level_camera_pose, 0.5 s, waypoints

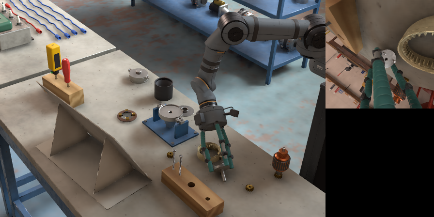R 228 1105 1257, 21 57 -80, -14 82 55, 67. Base. Camera 1953, 1 57 82, 100 -2 0
R557776564521557420486582555067 B500500500

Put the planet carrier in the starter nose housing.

R542757588510586449447548570063
